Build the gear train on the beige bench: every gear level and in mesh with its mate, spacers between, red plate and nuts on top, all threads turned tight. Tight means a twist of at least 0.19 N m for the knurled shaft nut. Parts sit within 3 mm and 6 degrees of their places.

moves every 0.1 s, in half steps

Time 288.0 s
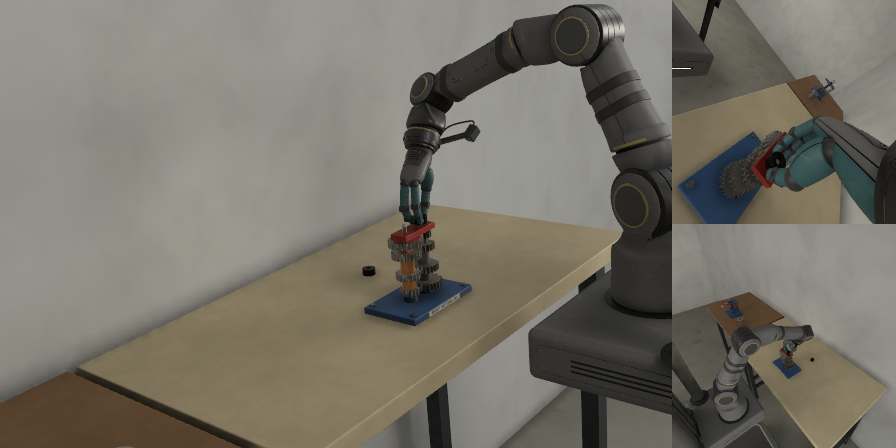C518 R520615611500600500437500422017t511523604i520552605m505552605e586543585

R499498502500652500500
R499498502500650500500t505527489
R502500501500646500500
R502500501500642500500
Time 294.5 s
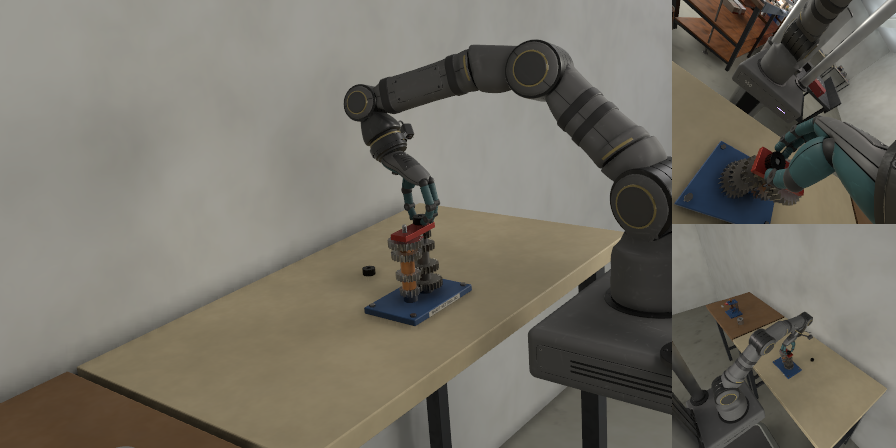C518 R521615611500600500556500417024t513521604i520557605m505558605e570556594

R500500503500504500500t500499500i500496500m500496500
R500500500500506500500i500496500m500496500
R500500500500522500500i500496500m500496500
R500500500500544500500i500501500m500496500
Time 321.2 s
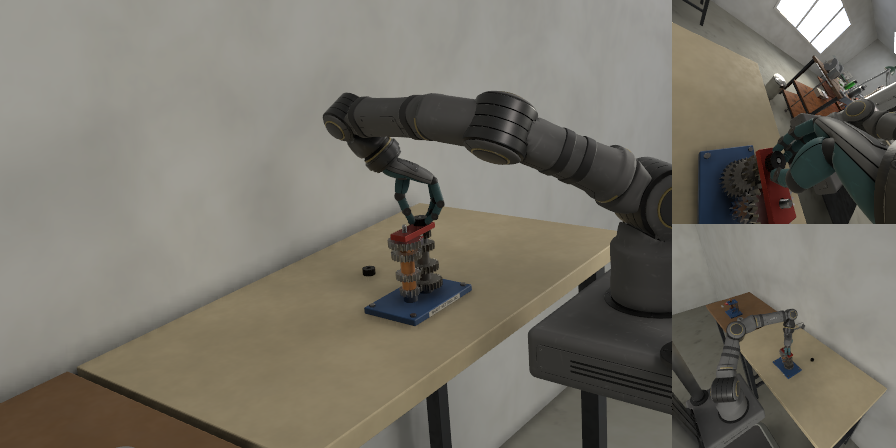C518 R521616611500600500600500494015t507525603i520552605m504552605e547567552

R502500501500510500500t514528488i497486495
R502500501500510500500
hold
R500500503500508500500
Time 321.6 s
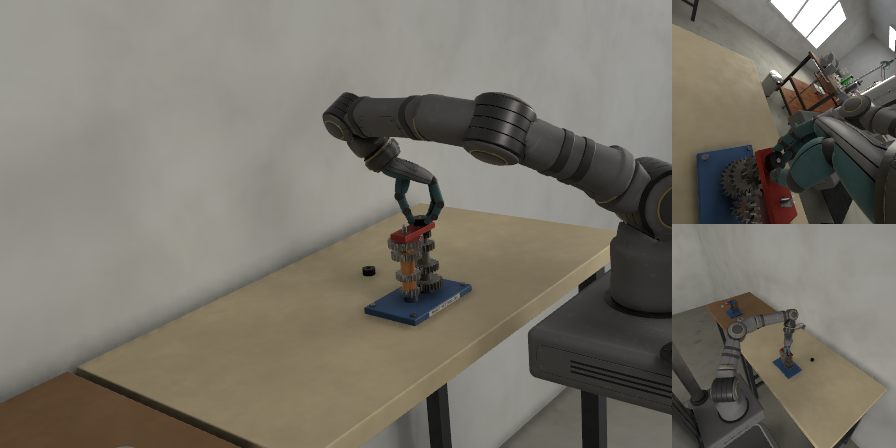C518 R521616611500600500600500490015t507525603i521553605m504552605e547567553

R500500503500508500500
R502500504500508500500t515528488i497485494e502496511
R502500504500508500500
Rt516528487
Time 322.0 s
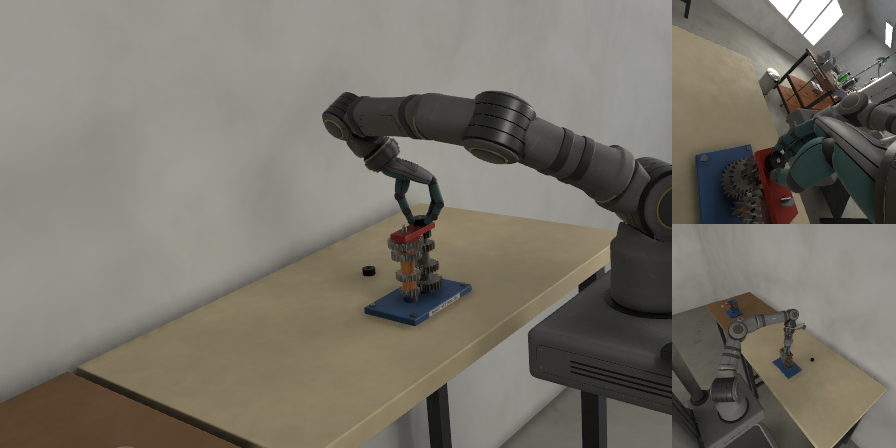C518 R521616611501600501599500487015t507525603i521553605m504552605e547567554

R502500504500506500500
R503500502499506502500
R502500501
hold
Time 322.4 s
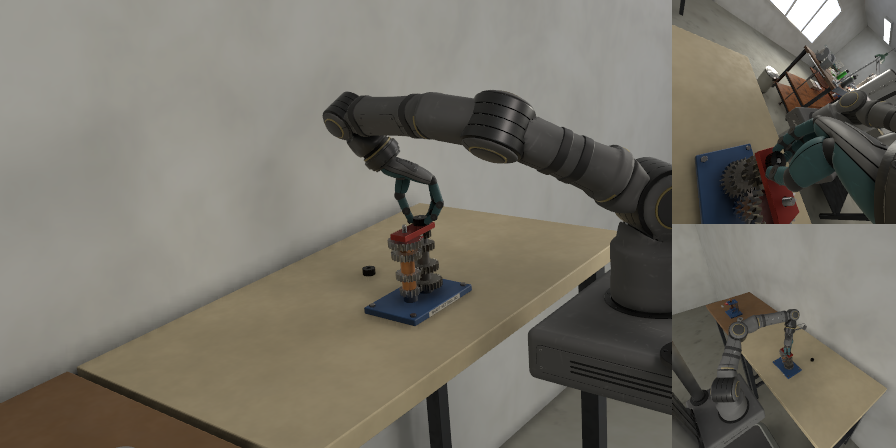C518 R521616611500600500599500485016t513524604i521552605m504552605e547567555

hold
R502498501t508522492i497489496m500490496
R502496501t503508498i499496499m500496499
R502488501500496500500t500499500i500501500m500501500
R503478502500484500500t500499500i500501500
R505464503502452501500t501499500i500502500m500502500
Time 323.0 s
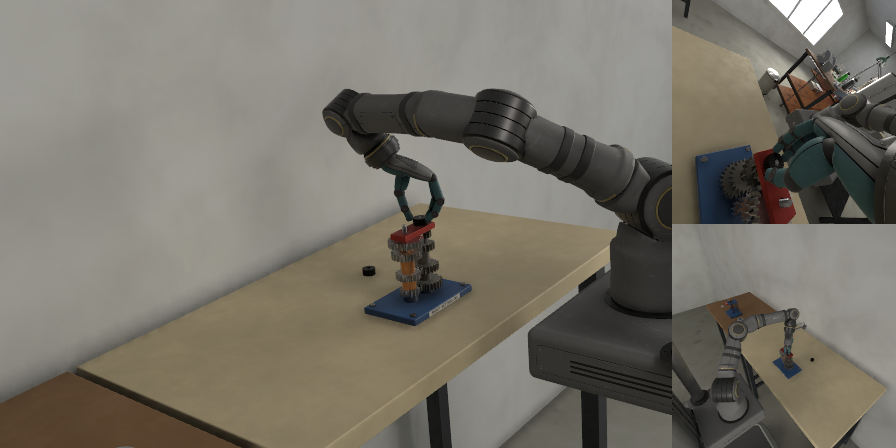C518 R521614611500600500599500489020t513522604i521554605m504554605e547567554

R505456506502420501500t500499500i500502500m500502500
R506454509503396500500t500495500i500506500m500506500
R506458512503384500500t500491500i500510500m501510500e571434432
R507462515503380500500t500493500e588424440
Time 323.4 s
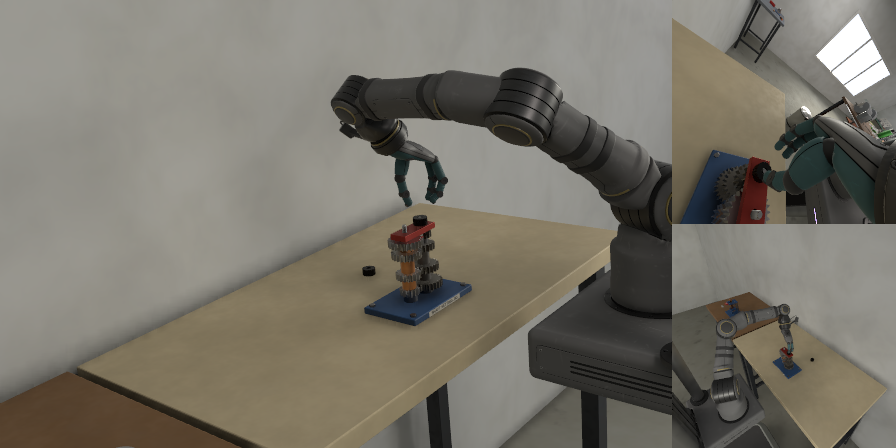C518 R521607613499600501590500544033t513516604i521561605m504561605e554559545

R506468516502378501500i499506500e603418456
R503470520502376501500m501502500e615420474
R500474520502376501500e624422498
R500478524503378502500e632426526
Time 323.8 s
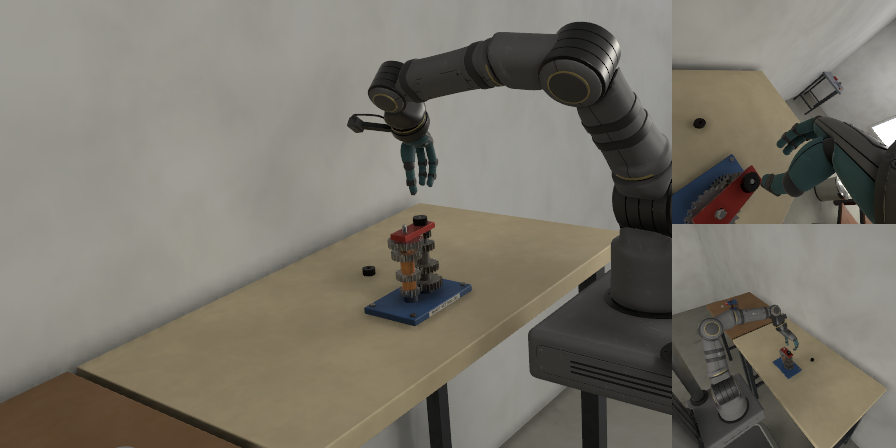C518 R522602616497600501541500591039t513514604i520565605m505565606e571546539

R497480528502378504500e633434551
R494488533500380503500e618448565
R492492536499382502500e591466565
R486498539500390500500
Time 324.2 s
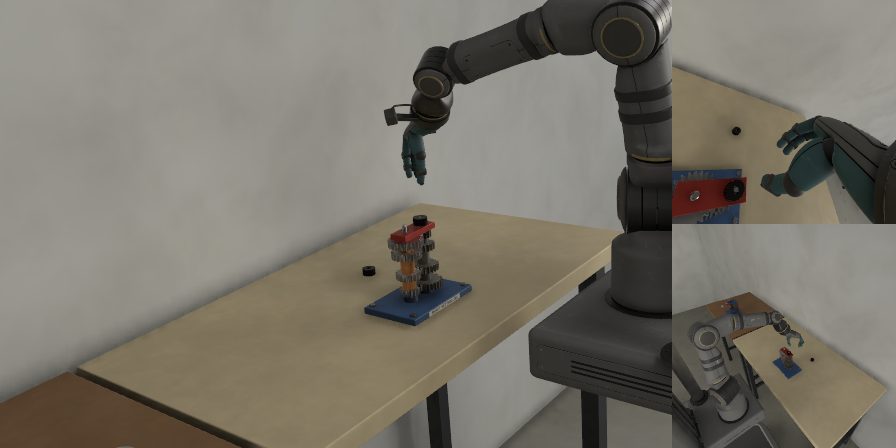C518 R521599620496600498475501597039t513514604i520565605m505565606e591536548

R486498544502398501500
R481502550502406501500
R478508558502408501500
R466522572502404501500
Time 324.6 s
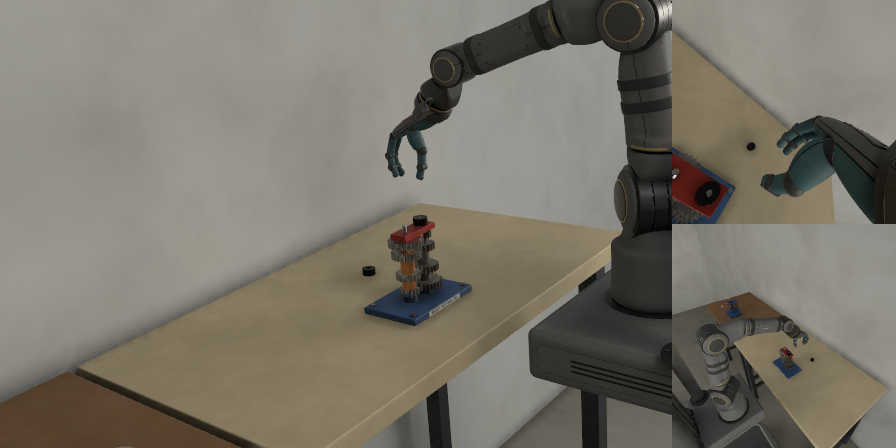C518 R518600628497600496429501570039t513514604i520565605m505565606e597535561

R452542584502398501500
R439570589502404501500
R429600585504416501500
R428626566504434501500
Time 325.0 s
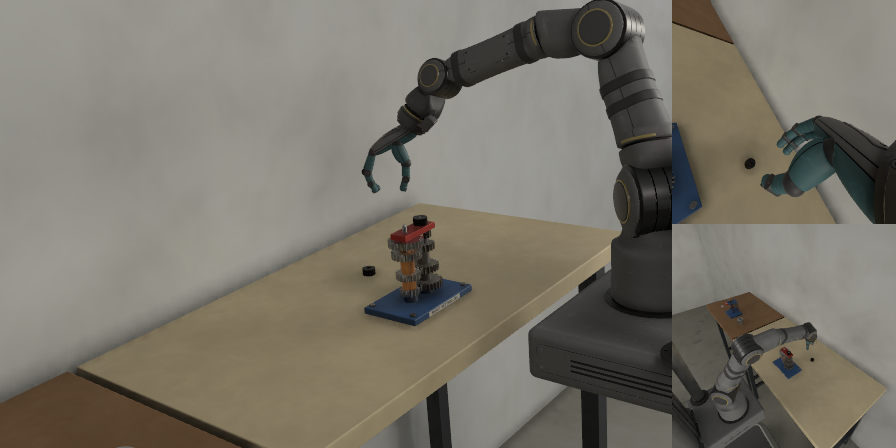C518 R508611642499600496403500526039t513514604i520565605m505565606e595543590

R429642545507452500500
R437644526507468500500
R446634513507478500500
R464604506
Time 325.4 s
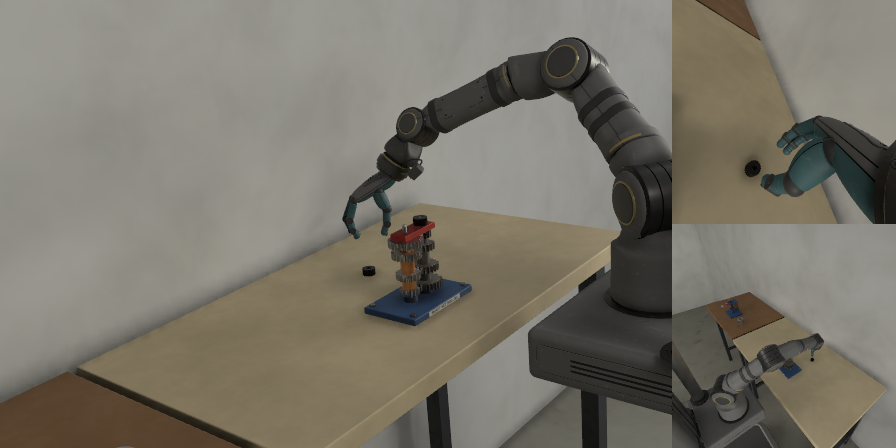C518 R498634646500600499400500507039t513514604i520565605m505565606e587559607

R479570502
R490536500
hold
hold
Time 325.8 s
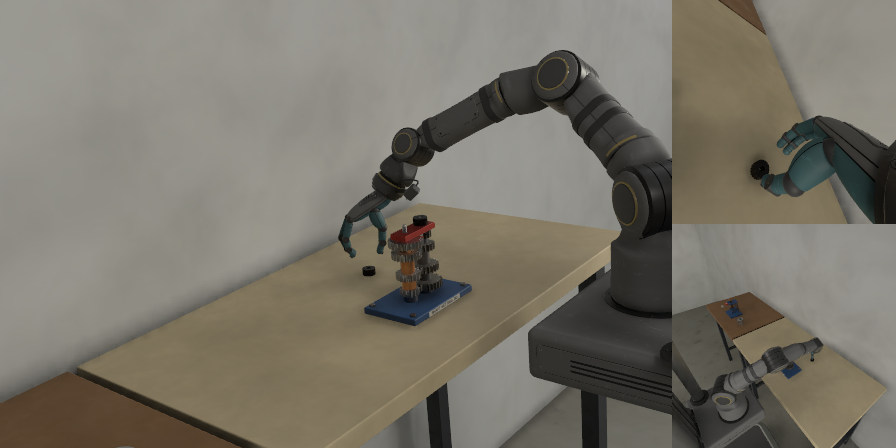C518 R496641646500600500400500505039t513514604i520565605m505565606e584565610

hold
hold
R502512501t500502500m500499499
R503528502t500508499i500496500m500496499
R503544502t500502500i500499500m500499500
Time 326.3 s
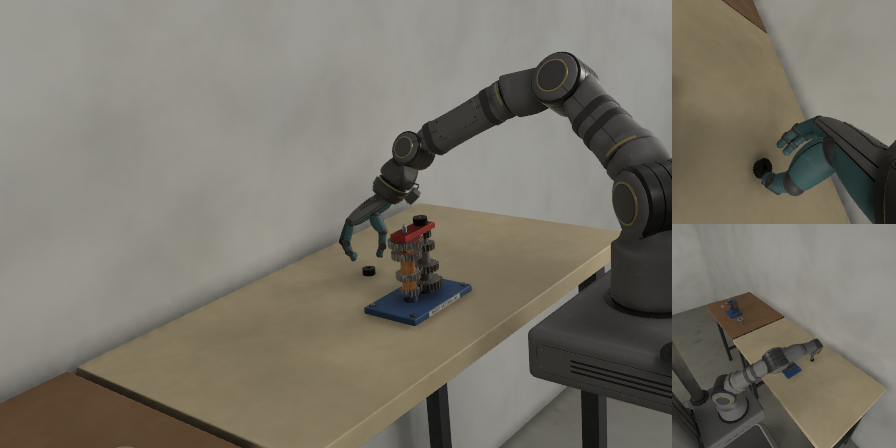C518 R496643646500600500400500505033t513517604i520564605m505563605e584565610

R503548502t500508499i500496499m500496499
R502540501501498498500t500498500i501500500m500501500
R502528501i500500501
R500514500t500496501i500501501
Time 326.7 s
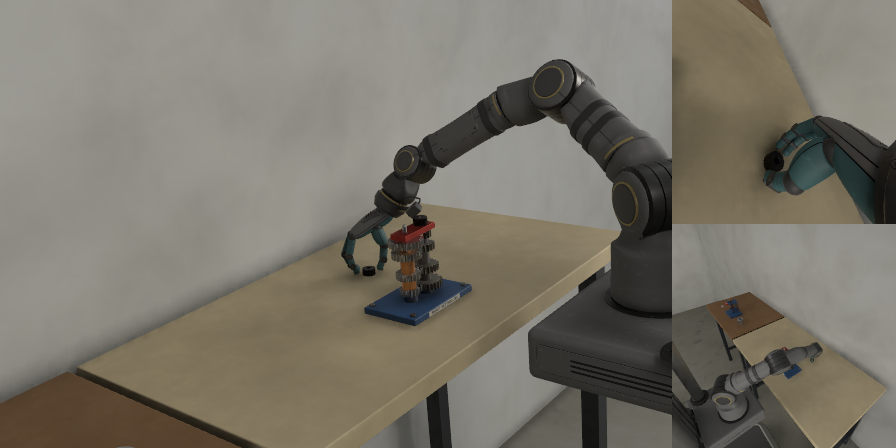C518 R496650647501600500400501505033t513517604i520563605m505563605e583568612

hold
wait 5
R498500499
hold
hold
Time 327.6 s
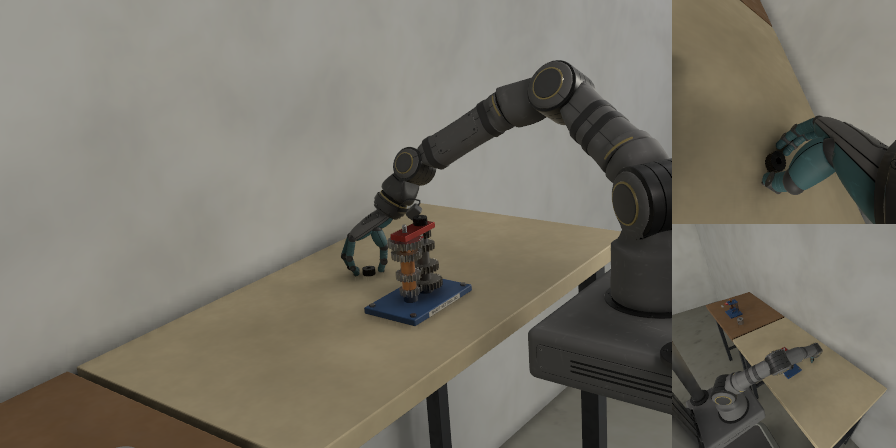C518 R496650646501600500400501505035t513516605i520563606m505563605e583569612

hold
Rt500504500i500496500m500498501
Rt500506500i500494500m500496501
Ri500494500m500496500
Rt500505500i500494500m500494500
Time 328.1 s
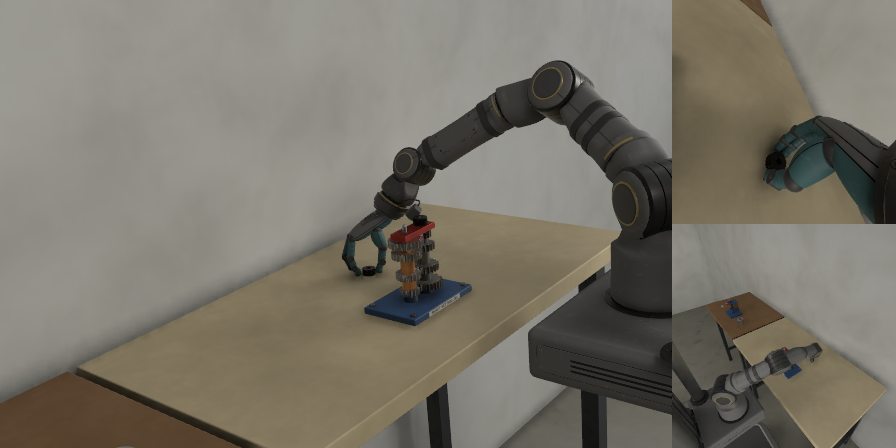C518 R496650646501600500400501505026t513520605i520558606m505560606e583569612

Rt500505500i500494500m500494500
Ri500494500m500495500
Rt500499500i500498500m500494500
Rt500503499i499496499m500498499
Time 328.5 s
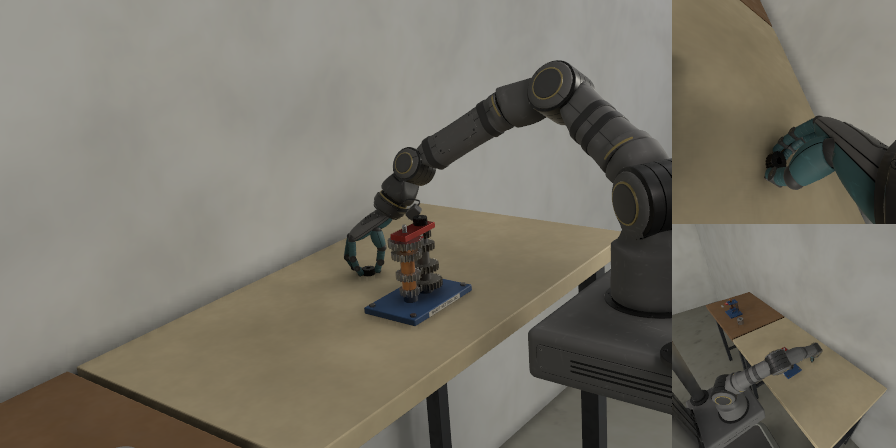C518 R496650646501600500400501505020t513522605i520554606m505555606e583569612

Rt501511497i499494498m500496498
Rt501517495i499492497m500495497
Rt501514496i499494498m500496498
Ri499493498m500495498
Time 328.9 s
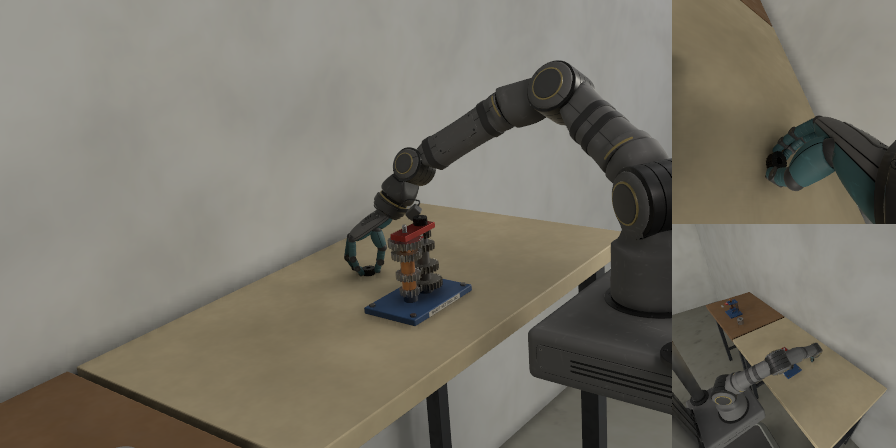C518 R496650646501600500400501505018t512523604i520553606m505554605e583569612

R502496501
R502488501
R502474497500496503500
R509440484500478503500e527484500
